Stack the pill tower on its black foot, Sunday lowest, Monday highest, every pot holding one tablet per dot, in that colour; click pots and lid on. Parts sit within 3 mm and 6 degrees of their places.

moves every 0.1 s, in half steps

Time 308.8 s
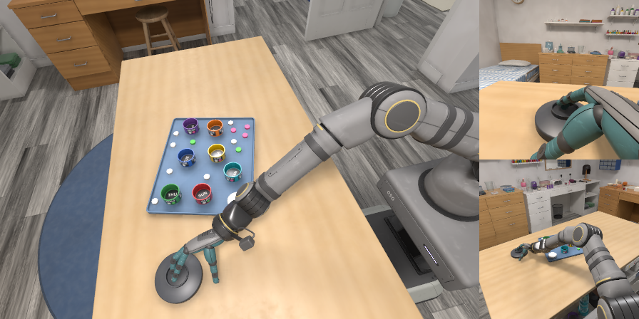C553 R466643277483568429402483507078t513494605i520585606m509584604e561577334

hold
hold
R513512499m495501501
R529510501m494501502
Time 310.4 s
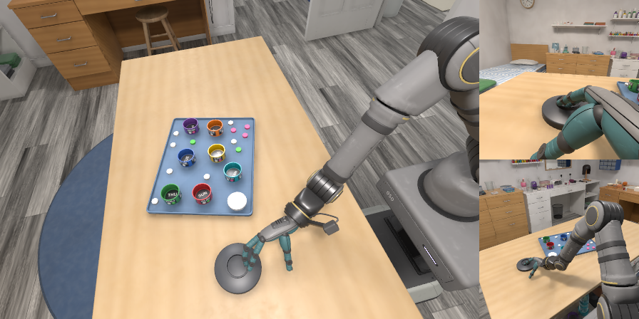C553 R509643283486568428402483502080t513494605i520585606m505591604e577552335

R586512510500496494500m499469499
R568510507m499470499
R542496505m498470498
R518476501m497470498
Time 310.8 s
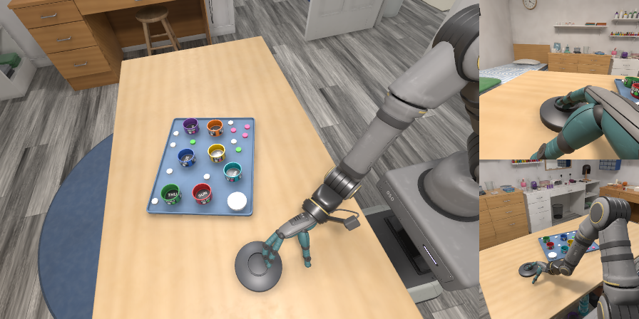C553 R518643284487568428401483501078t513494605i520585606m506586605e582549336

R501442498
R492418498501498496500
R492428500m500492499
R491456502m502517503
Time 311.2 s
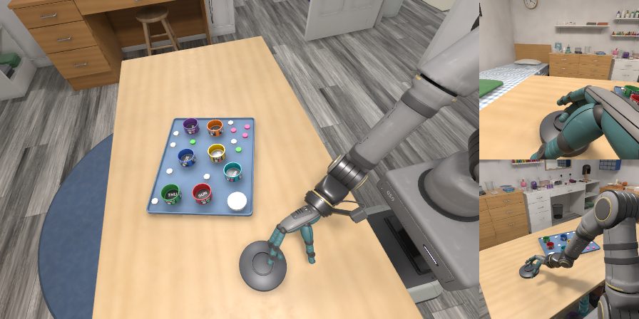C553 R518632284489569428401485500066t513494605i520585606m503561604e590542333

Rm502523503
R496494501m502519501
Rm501510499
hold
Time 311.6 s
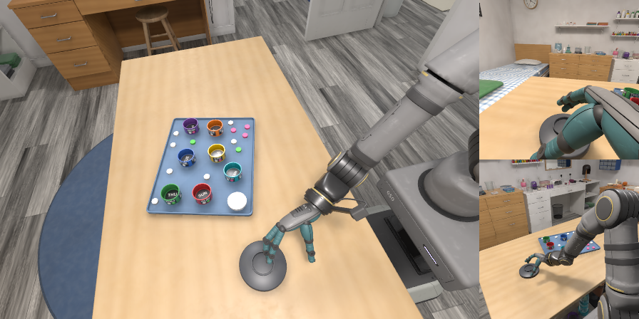C553 R518630284490569428401485500077t513494605i520585606m505583606e592541333

hold
B499491500
B497477500
B495461501
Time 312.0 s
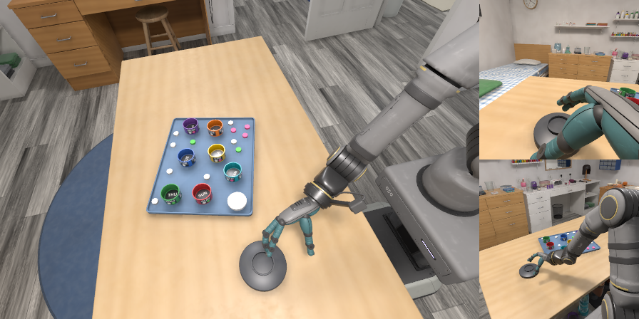C553 R518630289489569429401485500078t513494605i520585606m505584605e591541337

B495451501
B494447501
B493451501
B493460501
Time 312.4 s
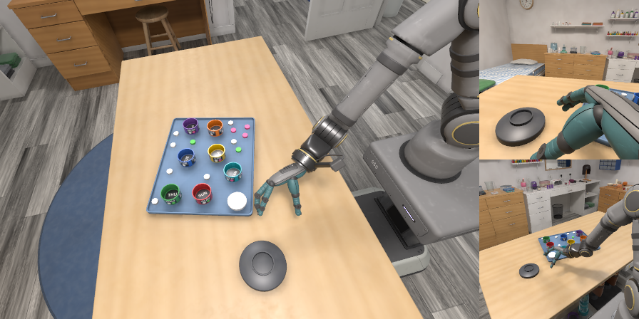C553 R515630310490569428401485500078t513494605i520585606m505584605e587542359

B495473500
B498487500
B501490500
B503479500
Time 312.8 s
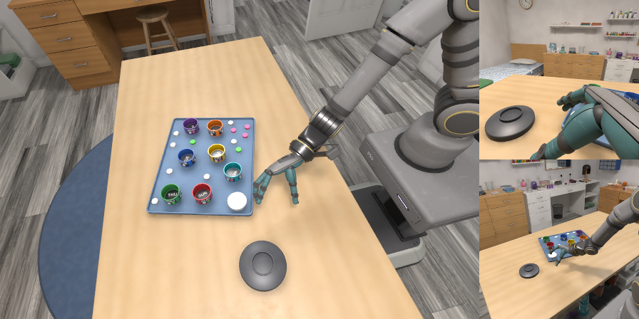C553 R514630317490569429401485500078t513494605i520585606m505584605e586542368

B504463500
B506451500
B507446499
B507447499
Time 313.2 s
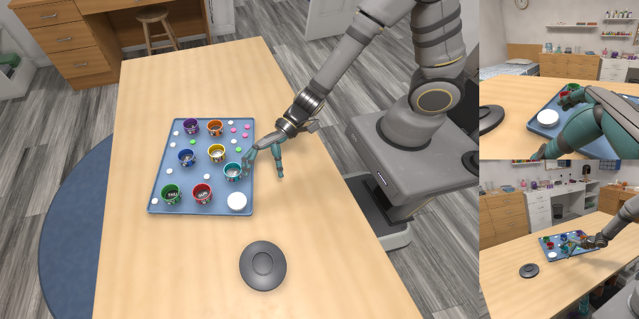C553 R506630339490569428401485500078t513494605i520585606m505584605e580542386

B505455500
B503468500
B502484500
hold
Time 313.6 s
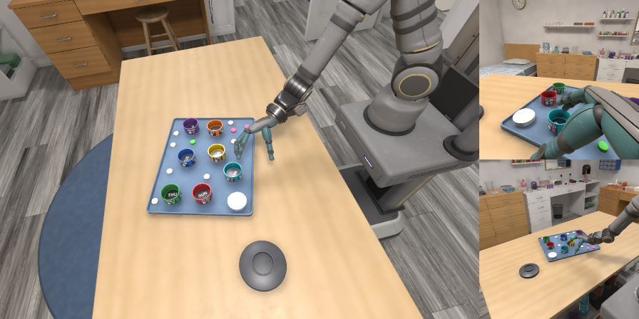C553 R502630350490569428401485500078t513494605i520585606m505584605e575542399

hold
hold
hold
hold
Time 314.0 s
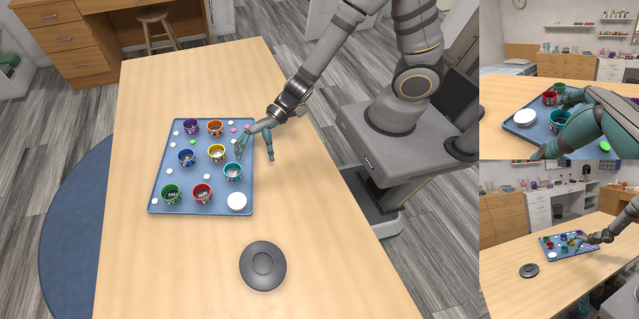C553 R502630349490569428401485500078t513494605i520585606m505584605e575542399

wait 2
R497498503
R497484503e515472489
R497466503e515454489
R496448501e518438488
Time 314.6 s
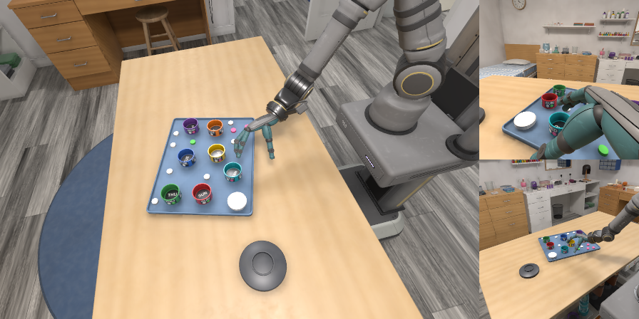C553 R502627350490569428401485500078t513494605i520585606m505584605e575540399

R496438501e522432487
R496438501e520432487
R497440503e520432489
R497446503e515434489
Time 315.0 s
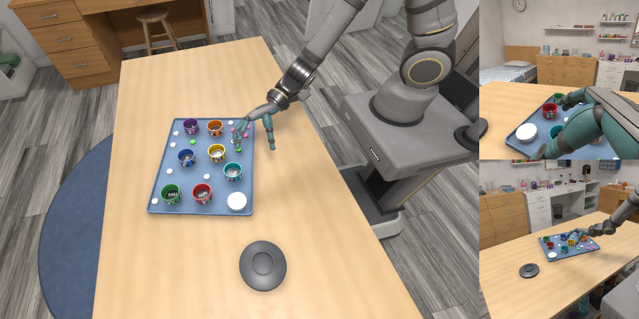C553 R502617349490569428401485500078t513494605i520585606m505584605e576531399

R497448503e513434489
R496446501e513434489
R496448501e513434489
R496454501e508438494
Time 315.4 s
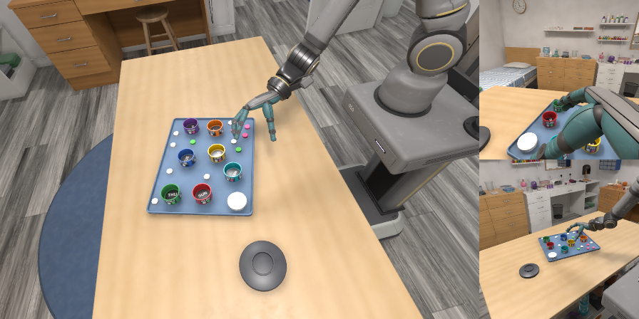C553 R502609349490569428401485500078t513494605i520585606m505584605e576522399

Re504452493
R495486503
hold
hold
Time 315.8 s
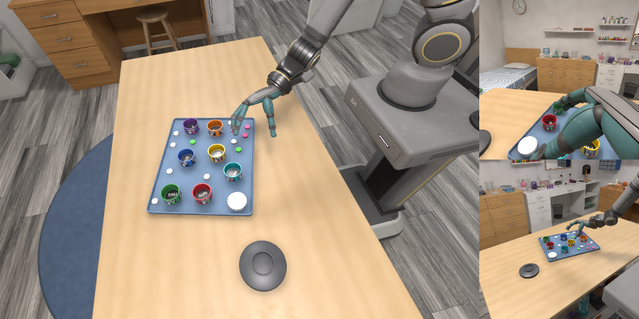C553 R502605350490569428401485500078t513494605i520585606m505584605e575517399

R498500501
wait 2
R494510492504500499500t500501500m500499500
R489520485509502498500t500506500i500495500m500493500
R487522480520504495500t500512500i500489500m500488500
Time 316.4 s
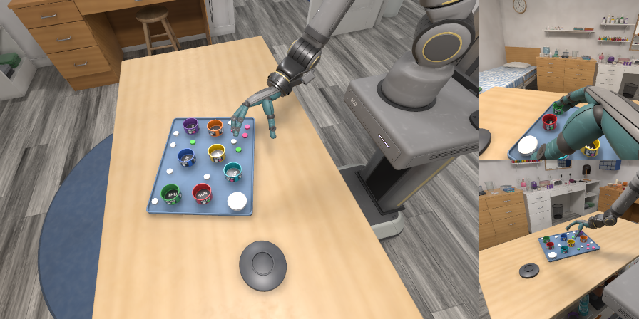C553 R502606348490570430401485500074t513496605i520583606m505582605e574517399

R488520482531504494500t500511500m500488500
R490516483539506492500t500510499i500491499m500488500
R490516483546506491500t500510500i500490500m500488500
R489518480546506489500t500511500i500489500m500495500
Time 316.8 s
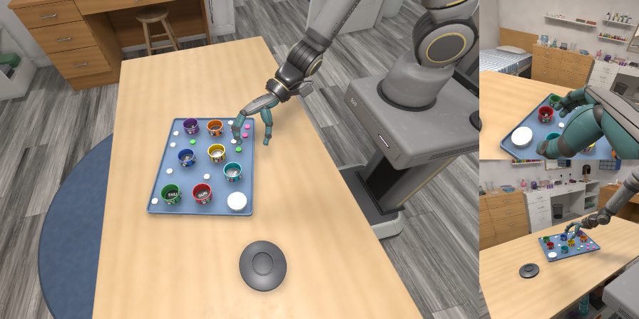C553 R501610346490583445401489500046t513509604i520570605m505567605e575516393

R489522480546506489500t500504500i500495500m500495500
R488522482542506488500t500503500i500495500m500497500
R490520483539506492500t500499500i500499500m500499500
R488516484537506493500t500511498i500493499m500495498
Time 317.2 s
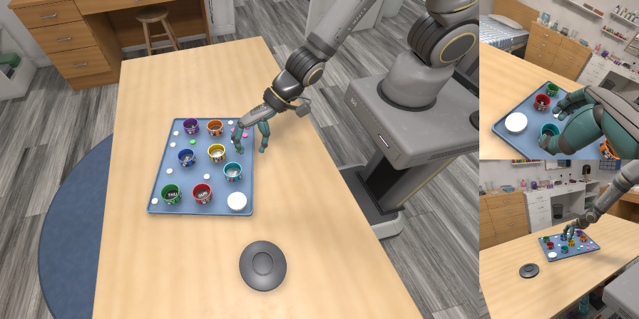C553 R500614343495594466400495502035t513515605i520563606m505562605e576516380

R486514484539506494500t500503500i500498500m500499500
R486512484541506492500t500509498i500494499m500495499
R486514482544506491500t500497501i500502500m500501501
R486518482541504492500i500502500e532528407
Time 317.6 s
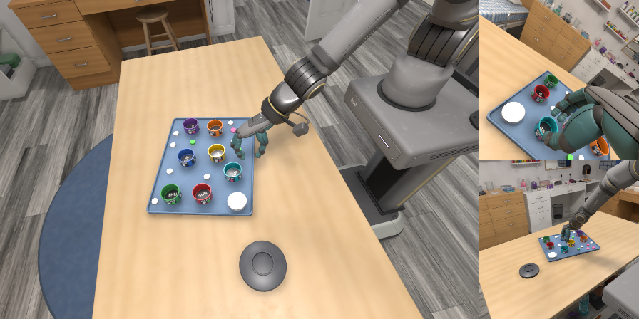C553 R499616341498599487400499504024t513521604i520558605m505559605e579518365

R487530480530502495500e517530426
R486538482e508528444
R489534487e508518463
Re510510476
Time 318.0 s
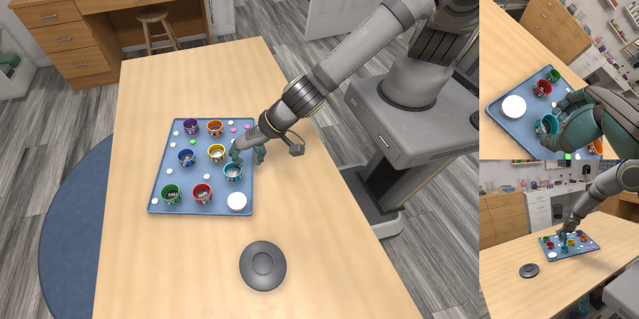C553 R498620338500600499400500505030t513518605i520561605m505561605e579523356

hold
hold
hold
R501516496500502500500
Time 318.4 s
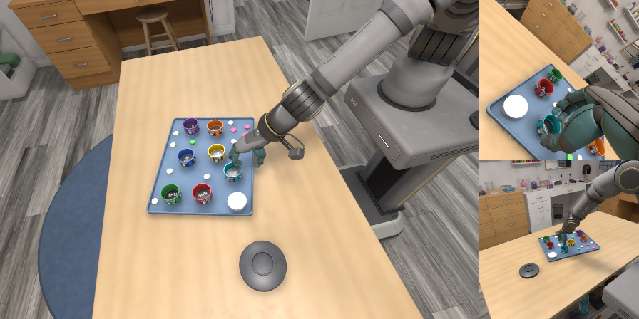C553 R498622338500600500400500505031t513517605i520561605m505561605e578524355

R504530491
R508550486e515522458
R508562486e510530453
R507562487e510532455
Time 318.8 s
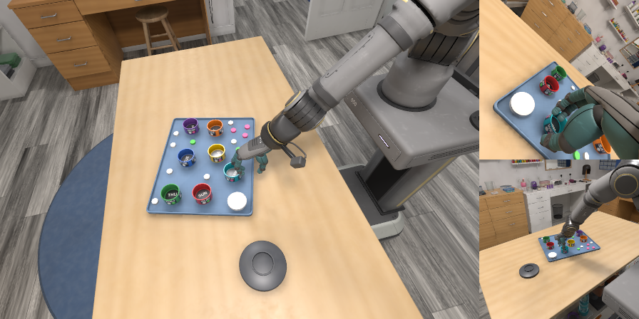C553 R499627336500600500400500506031t513517605i520561605m505561605e578527351

R504554493
R501536498
hold
hold
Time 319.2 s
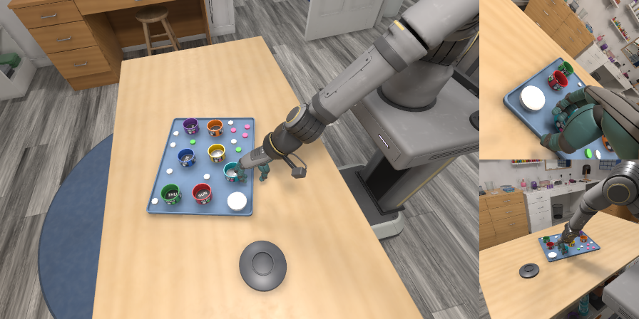C553 R500634335500600500400500506031t513517605i520561605m505561605e577531347

R496506501
hold
hold
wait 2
R496524501t500507500i500496500m500495500
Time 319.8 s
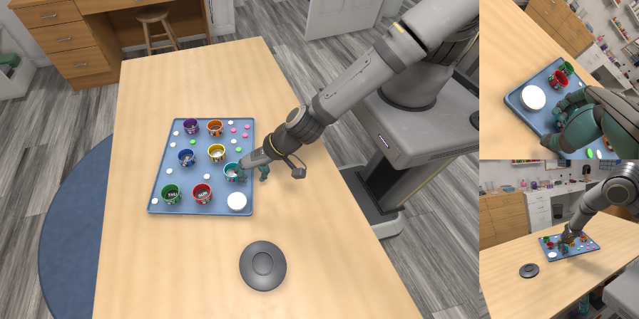C553 R500634335500600500400500506031t513517605i520561605m505561605e577531347

R496544501
R496558501t500507500i500495500m500495500
R496558501t500505500i500495500m500495500
R496544501t500505500i500495500m500495500
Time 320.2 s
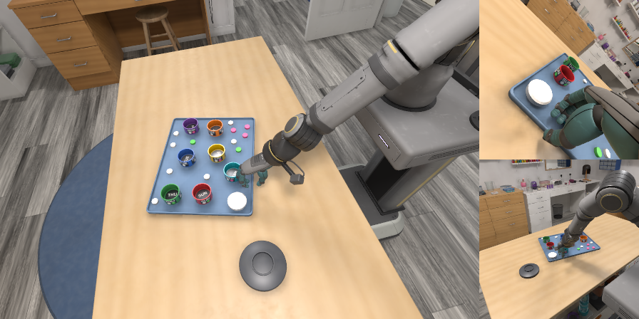C553 R500641335500600500400500506018t513525605i520556605m505555605e576536343

Rt500506500i500495500m500495500
Rt500506500i500495500m500495500
Rt500506500i500495500m500495500
Rt500506500i500495500m500495500
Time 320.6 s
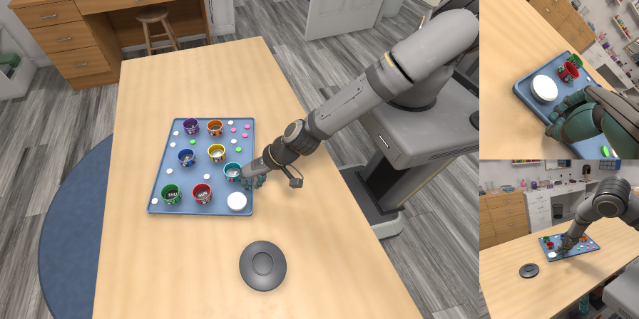C553 R500644335500600500400500506005t513531605i520550605m505549606e575539341

Rt500506500i500495500m500494500
Ri500496500m500500499
R500504500t501516493i498493497m499492495
R512504501501502498500t504530483i497486493m499485491
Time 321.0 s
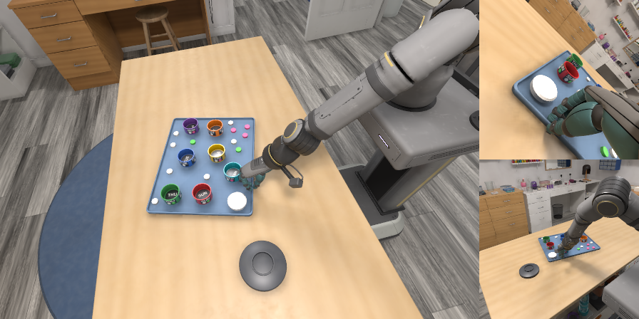C553 R500644335500600500400500506000t513535605i520547606m505547605e575539341

R527504501t506538473i495480489m498480488
R549506502t505530479i496484491m500484490
R570508502t505530478
R586508502t505530478m499483489e609502454
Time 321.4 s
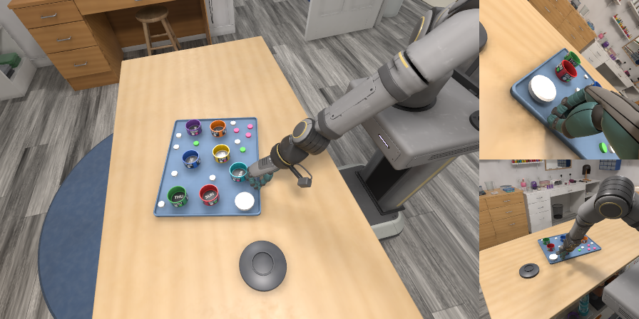C553 R505644335500600500400500507000t513541603i520544604m505546605e581538339

R598506503t506531477i496485492m499482489
R604506504
R606506505
R606508505
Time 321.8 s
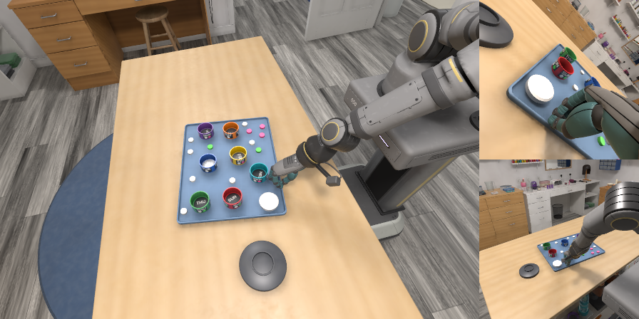C553 R522643335500600500400500507000t512542602i519543604m505547605e597538333

R606508505e632506495
R600508505
R592508505
R575508505
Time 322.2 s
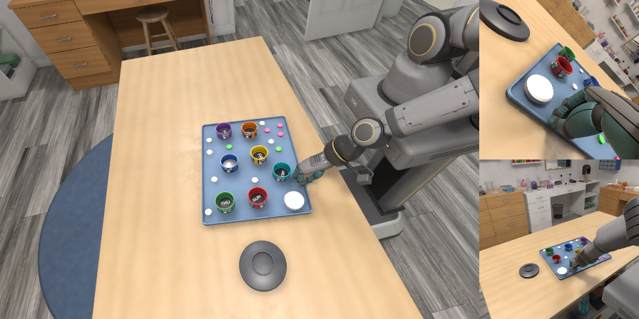C553 R538643336500600500400500507000t512542602i519543604m506547605e614539332

R557508504
R536508503
hold
hold
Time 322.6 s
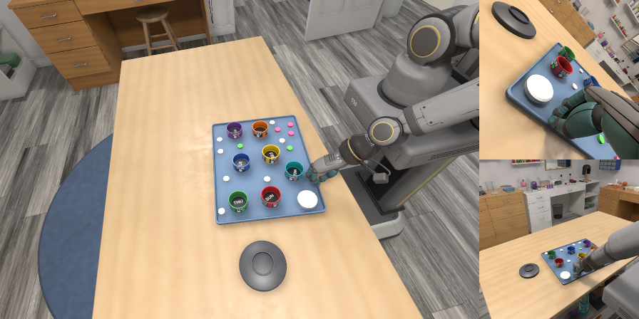C553 R545643336500600500400499507000t512542602i519543604m506547605e621539334

hold
hold
R498502501500500500500
hold
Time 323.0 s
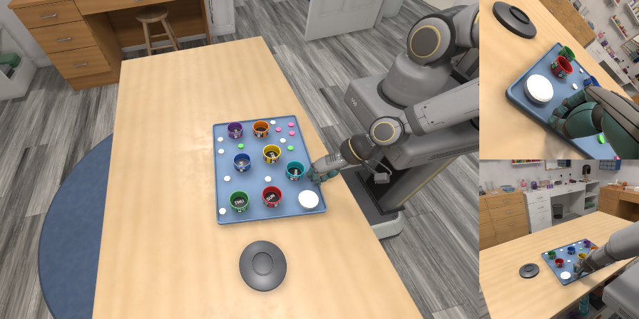C553 R546643336500600500400500506000t512542602i519543604m506547605e622539335

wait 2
R498506501t507530478
R498508501499502498500t505522486i498491495m499486492
Rt502500498i500505500m499500498
R499504502t501478502i502517502m501513500
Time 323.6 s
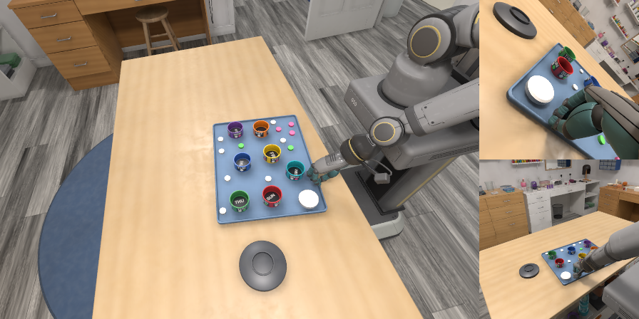C553 R546643336500600500400500507000t510541602i518543603m503547605e621539334

R498480506t502473503i503518503m502515501
R494454509500500500500t501476502i502514501m502514501
R481438526500504500500t501489501i500506500m501506500
R466438543500510500500t501498500
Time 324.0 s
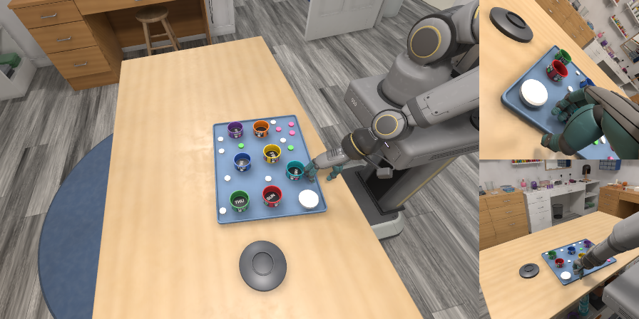C553 R546638337500600500400500507032t512517604i520561605m505562605e620532339

R465454555500524500500
R470474560500536500500m500499500
R477488566500546500500
R479498571501550498500
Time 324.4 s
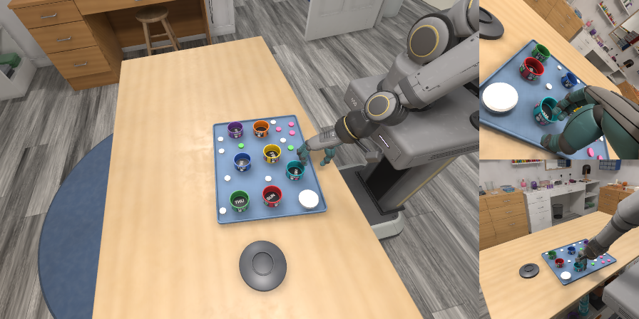C553 R541632346500600500403500523032t513517604i520562605m506562605e613524346

R474502582501552498500
R470506591500554500500
R470508600502552501500
R473510605502552501500
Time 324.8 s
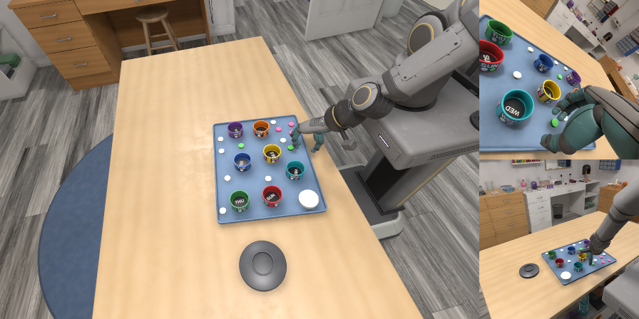C553 R537632359500600500413500550031t513517604i520562605m506561605e605522347

R479510606502552501500
R485510604500554500500
R496508596500554500500
R503508585500552500500
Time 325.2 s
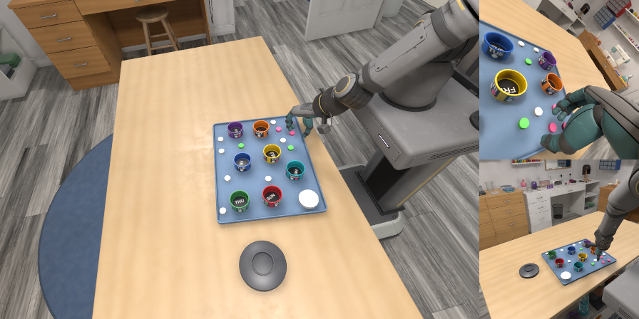C553 R535632376500600500431500573031t513517604i520562605m506561605e596522348

R505508578501548498500
R501508575501542498500e472492522
R493508575501530498500e473496516
R488510571e480502505
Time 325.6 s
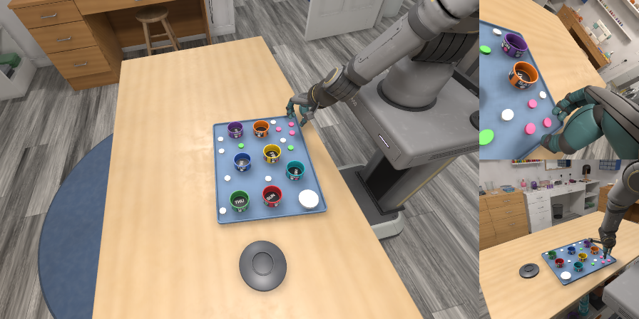C553 R536633388500600500450501587031t513517604i520562605m506561605e588521352

R489508551e494504498
Re508502494
hold
R495504505
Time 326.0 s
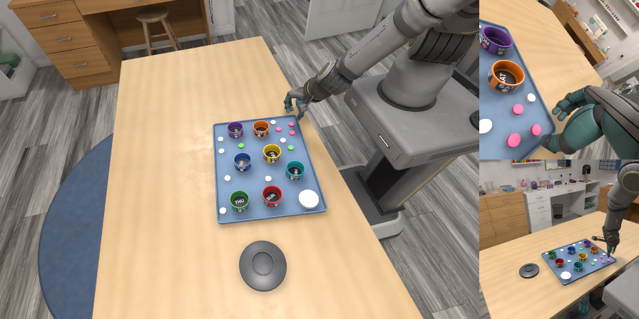C553 R535634394501600500453501588031t513517604i520562605m506561605e585522352

hold
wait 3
R494506500
hold
hold
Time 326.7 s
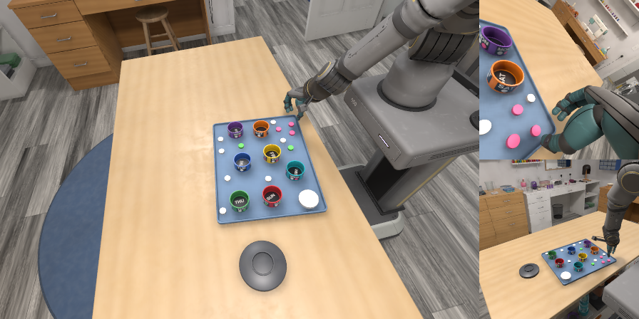C553 R535634394501600500453500588031t513517604i520562605m506561605e585523352

hold
R492512498t500503500i500497500m500498500
R491522494t500505500i500495500m500495500
R491538494
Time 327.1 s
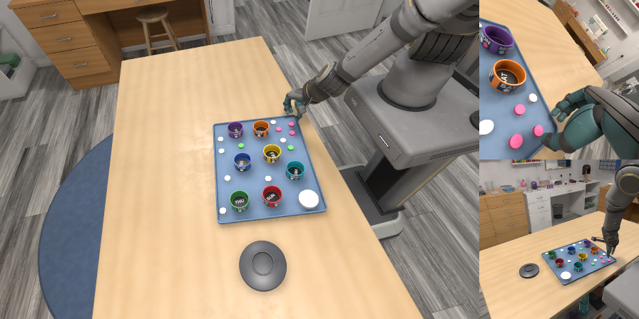C553 R535635393501600500453500588025t513520604i520558605m506558605e584524351

R493552496t500504500i500495500m500495500
R496556501t500504500i500495500m500495500
R496550501t500504500i500495500
R498536501t500502500i500499500m500499500
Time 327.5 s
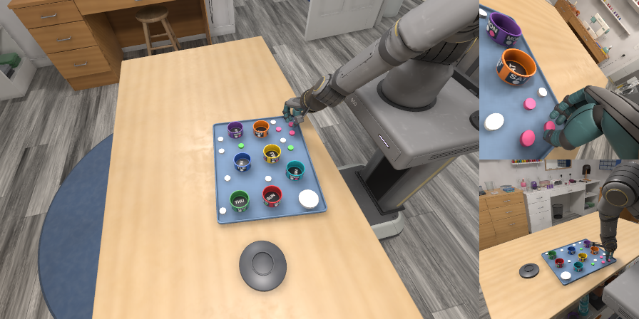C553 R534643393501600500453500588015t513525604i520553605m506553605e580531345

R498522501498500499500t500503499i500498499m500499499
Rt500501500i500499500m500500501
Rt500502500i500498500m500501501
R498508499
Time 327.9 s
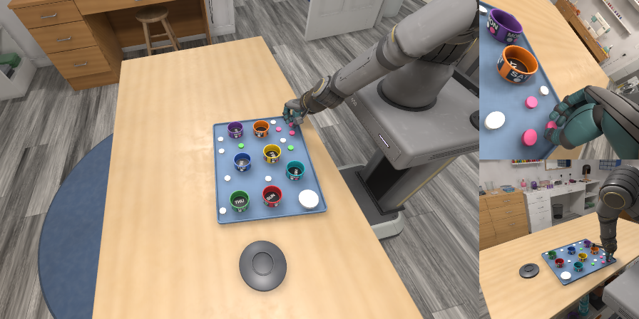C553 R534644393500600500453501588011t513527604i520551605m505550603e579533344

Rt500502500m500502502
Rm500502502
Rt500499500i500501500m500501501
Rm500502502
R494500500
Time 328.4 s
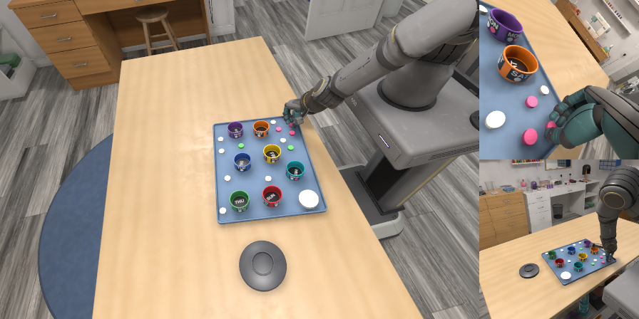C553 R534644393501600500453501588011t513527604i520552605m505549602e579533344

R484482498m500503503
R466464495m500504503
R434452491500498500500m500503502
R404450487m500501500
